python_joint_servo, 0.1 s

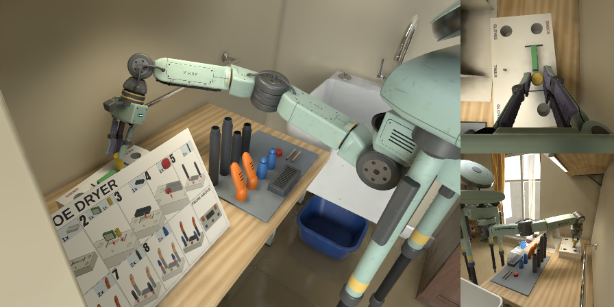R joints -13 101 -89 49 -59 79 -50, 704 529 939, -20 45 -87, 92 39 -1, 22. Torso joints 608. Base. Camera -68 702 1514, 64 -47 -61, -55 -83 6
arm.servo_j([-0.235, 1.769, -1.559, 0.853, -1.025, 1.379, -0.877])
arm.gripper.move(0.022)
torso.move(0.608)
base.move(0.000, 0.000, 0.000)

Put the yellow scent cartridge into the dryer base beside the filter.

arm.servo_j([-0.220, 1.773, -1.559, 0.881, -1.029, 1.369, -0.868])
arm.gripper.move(0.000)
